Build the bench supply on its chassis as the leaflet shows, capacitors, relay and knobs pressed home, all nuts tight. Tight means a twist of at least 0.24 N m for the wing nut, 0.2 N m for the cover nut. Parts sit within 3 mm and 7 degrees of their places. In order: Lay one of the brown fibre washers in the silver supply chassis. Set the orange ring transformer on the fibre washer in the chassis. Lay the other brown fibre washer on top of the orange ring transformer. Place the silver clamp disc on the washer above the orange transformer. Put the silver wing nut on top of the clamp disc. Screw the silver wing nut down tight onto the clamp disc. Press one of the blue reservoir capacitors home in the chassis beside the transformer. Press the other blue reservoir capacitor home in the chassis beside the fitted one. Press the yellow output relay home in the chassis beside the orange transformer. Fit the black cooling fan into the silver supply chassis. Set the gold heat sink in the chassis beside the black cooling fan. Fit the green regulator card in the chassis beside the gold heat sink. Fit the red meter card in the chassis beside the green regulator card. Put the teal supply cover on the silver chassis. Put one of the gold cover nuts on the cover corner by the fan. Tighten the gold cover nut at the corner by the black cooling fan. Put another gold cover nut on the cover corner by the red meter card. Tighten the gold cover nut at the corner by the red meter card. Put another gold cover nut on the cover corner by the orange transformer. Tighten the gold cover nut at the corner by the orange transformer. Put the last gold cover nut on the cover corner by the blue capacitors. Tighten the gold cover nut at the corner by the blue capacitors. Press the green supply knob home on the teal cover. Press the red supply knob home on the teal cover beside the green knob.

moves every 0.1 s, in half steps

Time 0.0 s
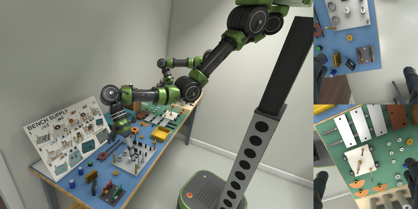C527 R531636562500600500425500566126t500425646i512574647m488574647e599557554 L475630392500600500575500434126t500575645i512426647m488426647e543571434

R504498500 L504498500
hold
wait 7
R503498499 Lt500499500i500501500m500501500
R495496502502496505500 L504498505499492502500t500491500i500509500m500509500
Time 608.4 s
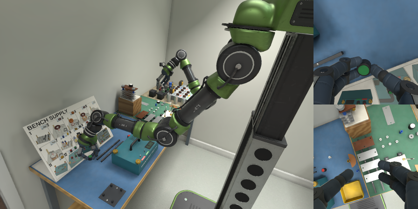C527 R516608543468593519564506576042t500470645i512529647m488529646e593616504 L428671420499600500417500444012t500514644i512485646m488484646e523609400

L578396512
L593400514
L607410517
L617422520499500497500
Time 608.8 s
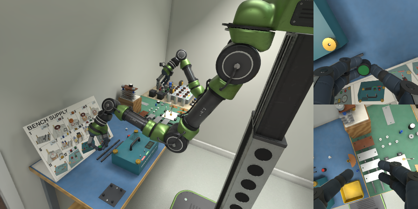C527 R516608543468593519564506576042t500470645i512529647m488529646e593616504 L440657422499600500417499444012t500514644i512485646m488484646e535614398

L626442521
L634462523500500496500
L639482523
L641494522
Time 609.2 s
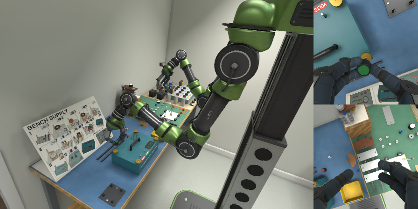C527 R516608543468593519564506576042t500470645i512529647m488529646e593616504 L464649426500600500417500444012t500514644i512485646m488484646e548618395

L641506522
L641514522t500476488i500523489m500524489
L635520521
L624522520501500498500
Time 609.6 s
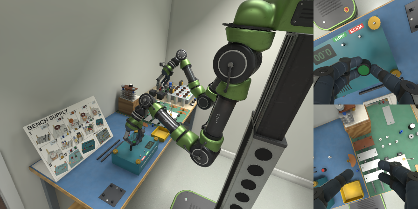C527 R516608543468593519564506576042t500470645i512529647m488529646e592616504 L486651429500600500417500444012t500514644i512485646m488485646e563621388

L601520516
L575516510
L544510507
hold
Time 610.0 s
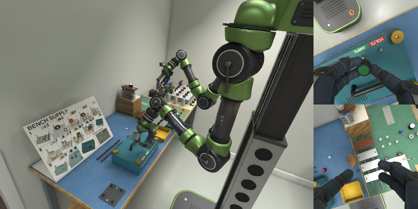C527 R516608543468593519564506576042t500470645i512529647m488529646e592616504 L498654431501600501417501444012t500514644i512485646m488485646e570621381

hold
L503500499501500498500
hold
hold
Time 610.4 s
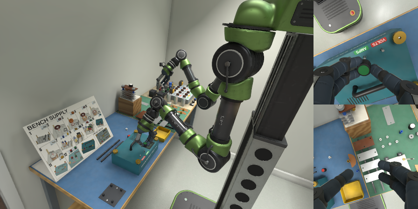C527 R516608543468593519564506576042t500470645i512529647m488529646e592616504 L498654432502600501417502444012t500514644i512485646m488485646e570621381

L501512498502500497500
L501524498503500495500
L501534498504500493500
L501536498
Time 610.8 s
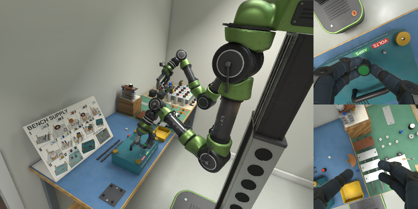C527 R516608543468593519564506576042t500470645i512529647m488529646e592616504 L498658432504600502417505444012t500514644i512485646m488485646e570621381

L501530498502500497500
L501522498
L501516498
L501512498
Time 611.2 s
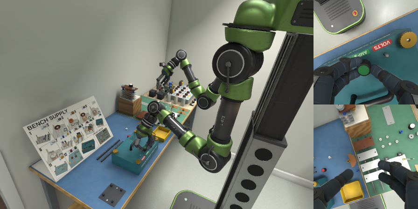C527 R516608543468593519564506576042t500470645i512529647m488529646e592616504 L498661431506600503417506444012t500514644i512485646m488485646e571621381

hold
hold
hold
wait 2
L503504499
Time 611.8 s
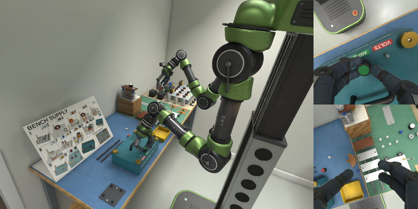C527 R516608543468593519564506576042t500470645i512529647m488529646e592616504 L498662432505600503417506444012t500514644i512485646m488485646e571621381

L503508499
L501512498
L501514498
L501514498
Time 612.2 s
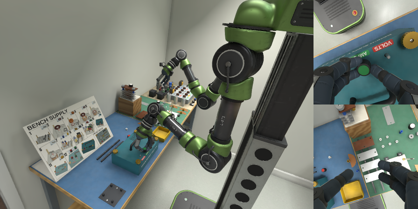C527 R516608543468593519564506576042t500470645i512529647m488529646e592616504 L498664432505600503417506444012t500514644i512485646m488485646e571620381

L501514498
L502516497
L502520497
L502522497
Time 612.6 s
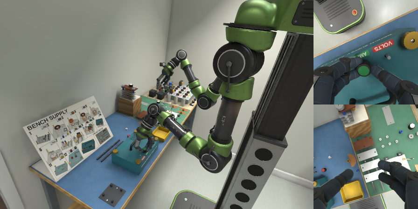C527 R516608543468593519564506576042t500470645i512529647m488529646e592616504 L498664432505600503417506444012t500514644i512486646m488485646e571620381

L504524498t500474486i500521490m500523490
R499498497 L504522498
L504520498
hold
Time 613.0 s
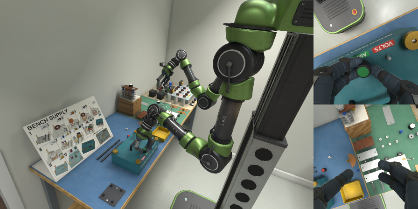C527 R516608543468593519564506576042t500470645i512529647m488529646e592616504 L498666432505600503417506444011t500513643i512486645m488485646e571620381

hold
L504508498
L504500498
L504496498
L504494498
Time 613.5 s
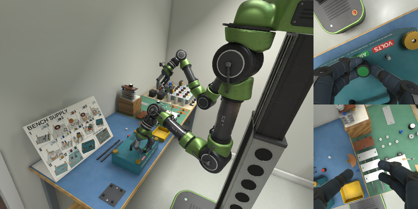C527 R516608543468593519564506576042t500470645i512529647m488529646e592616504 L498665432505600503417506444011t500513643i512486646m488485646e571621381

L504494498
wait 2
Lt500481491i500517493m500518492
Lt500493497i500506498m500506498
Lt500501500i500499500m500499500
Lt500502500i500498500m500498500
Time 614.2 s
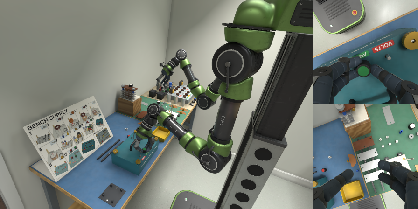C527 R516608543468593519564506576042t500470645i512529647m488529646e592616504 L498665432505600503417506444014t500515644i512484646m488483647e571620380

Lt500502500i500497500m500497500
Lt500503500i500496500m500497500
Lt500506501i500495500m500495499
Lt500507501
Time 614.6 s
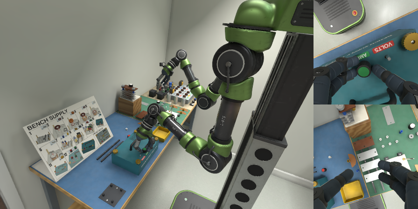C527 R516608543468593519564506576042t500470645i512529647m488529646e592616504 L498665431505600503417506444025t500521644i512479646m488478647e571620380

Lt500504501i500497500m500498500
Lt500502501
L500498500
L501490498
L501480498
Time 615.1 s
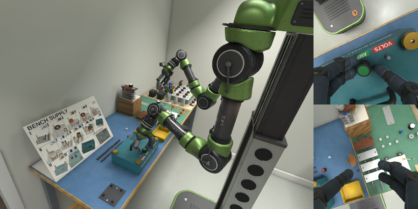C527 R516608543468593519564506576042t500470645i512529647m488529646e592616504 L498664431505600503417506444030t500524645i512477646m488477647e571620381

L503466499
L503456499
L503454499
L501460498
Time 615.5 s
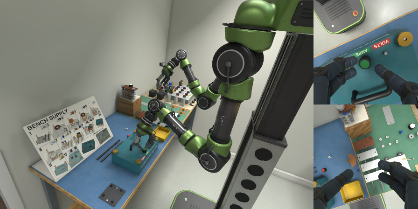C527 R516608543468593519564506576042t500470645i512529647m488529646e592616504 L498658432505600503417506444030t500524645i512477646m488477647e570621381

L501474498
L501486498
hold
hold
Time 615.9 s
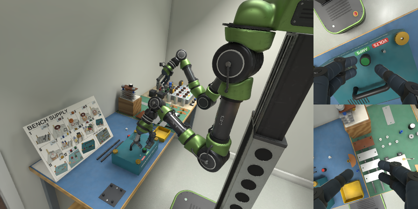C527 R516608543468593519564506576042t500470645i512529647m488529646e592616504 L498655431505600503417506444030t500524645i512477646m488477647e570621382

hold
L492496514500502500500t500503500i500497500m500497500
L482490531500504500500
L467484562501508503500
L455480585501512503500
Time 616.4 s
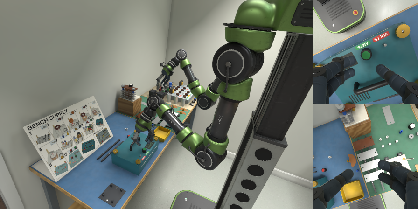C527 R516608543468593519564506576042t500470645i512529647m488529646e592616504 L496654436505600503416506445035t500526645i512475646m488475647e566621385

L445478605500516504500
L440480615500516504500
L437482620500516504500
L436486622500516504500
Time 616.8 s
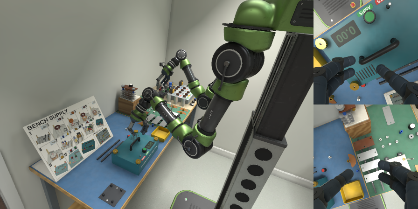C527 R516608543468593519564506576042t500470645i512529647m488529646e592616504 L486651453503600502412504453035t500527645i512474646m488474647e555619398

L436492622500516504500
L437502620500518504500
L440524615500516504500
L445550602500516504500
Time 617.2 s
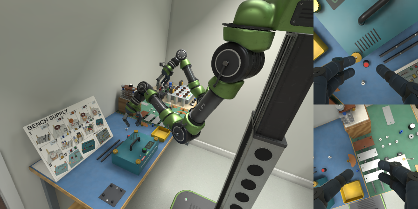C527 R516608543468593519564506576042t500470645i512529647m488529646e592616504 L477651471502600500408502460035t500527645i512474646m488474647e544613414

L458580578501512503500
L474596550501510503500
L488592525
L496574507
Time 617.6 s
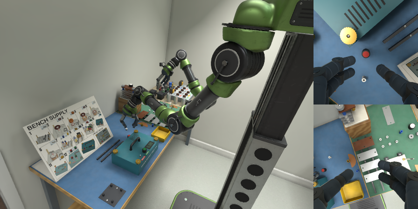C527 R516608543468593519564506576042t500470645i512529647m488529646e593616504 L470665484501600499406500467035t500527645i512474646m488474647e539609421

L500544500
L502522497
hold
hold
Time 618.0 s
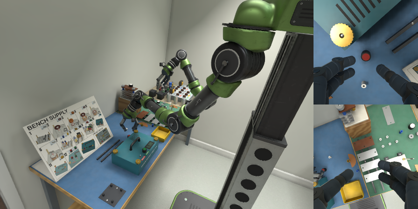C527 R516608543468593519564506576042t500470645i512529647m488529646e593616504 L470671484500600500406500467035t500527645i512474646m488474647e539609421

hold
hold
L499512497
L498526496
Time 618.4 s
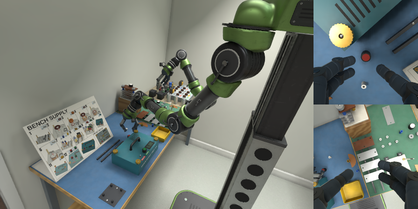C527 R516608543468593519564506576042t500470645i512529647m488529646e593616504 L470672484500600500406500467035t500527645i512474646m488474647e539609421

L498544496
L498554496
L500552496
L499544497
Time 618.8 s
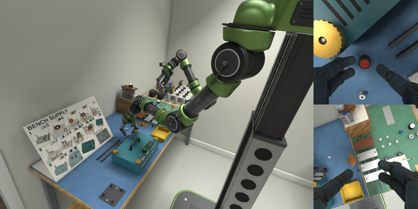C527 R516608543468593519564506576042t500470645i512529647m488529646e593616504 L469680484500600500406500467035t500527645i512474646m488474647e538608422

L501532498
L501524498
hold
hold
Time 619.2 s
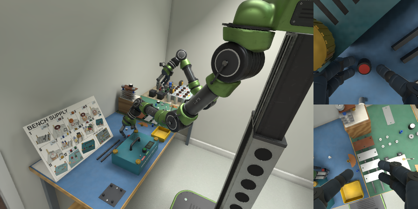C527 R516608543468593519564506576042t500470645i512529647m488529646e593616504 L469684484500600500406500467035t500527645i512474646m488474647e537607423

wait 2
Lt500496500i500504500m500505500
Lt500495500i500505500
Lm500505500
Lt500495500i500505500m500506500
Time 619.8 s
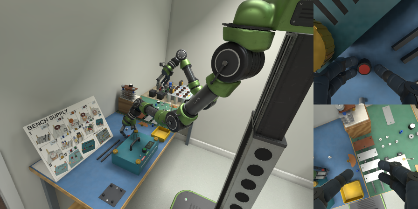C527 R516608543468593519564506576042t500470645i512529647m488529646e593616504 L469684484500600500406500467027t500523645i512478646m488479647e537607423

Lt500495500i500505500m500505500
Lt500495500m500506500
Lt500495500i500505500m500506500
Lt500501500i500505500m500506500
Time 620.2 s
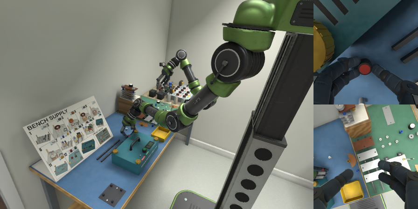C527 R516608543468593519564506576042t500470645i512529647m488529646e593616504 L469684484500600500406500467017t500518646i512483647m488484647e537607423

Lt500499500i500501500m500502499
Lt500488495i500507497m500509496
Lt500476489i500514494m500516493
L501500498t500470484i500521491m500522490
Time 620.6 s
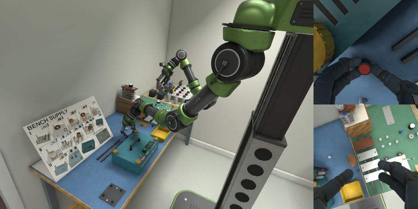C527 R516608543468593519564506576042t500470645i512529647m488529646e593616504 L469684484500600500406500467013t500515644i512485646m488486647e537607423

Lt500473485i500521490m500522489
Lt500474486m500523489
Lt500475487i500522490
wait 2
L501484498
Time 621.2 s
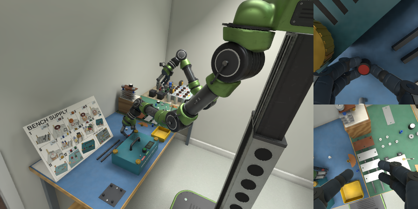C527 R516608543468593519564506576042t500470645i512529647m488529646e593616504 L469684484500600500406500467012t500515644i512485646m488486647e537607423

L502466497
L502438497
L502414497
L501388498500502500500
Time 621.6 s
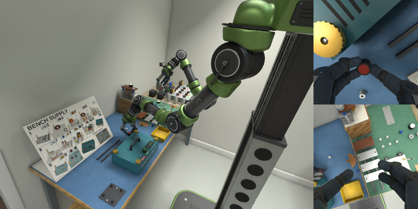C527 R516608543468593519564506576042t500470645i512529647m488529646e593616504 L469677484500600500406500467012t500515644i512485646m488486647e538608422

L503372495
L508366482500504500500
L515374460500506500500
L528406426501510498500
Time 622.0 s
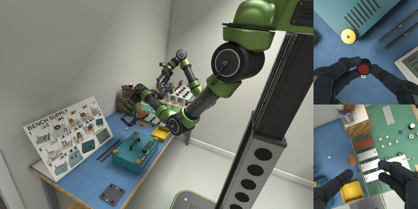C527 R516608543468593519564506576042t500470645i512529647m488529646e593616504 L470656482500600501405500469012t500514644i512485646m488486647e540610419

L541442395499514497500
L549474372499516497500
L553490362498516499500
L554500360500516500500
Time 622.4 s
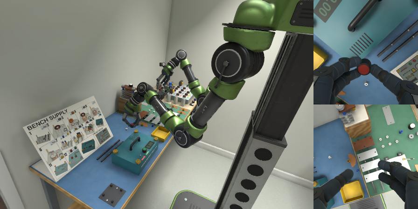C527 R516608543468593519564506576042t500470645i512529647m488529646e593616504 L477649464501600501403501477012t500514644i512485646m488486647e549617405

L555506361500514500500
L554510363500516500500t500476488i500522489m500524488
L554514363498516499500
L551518368498516499500
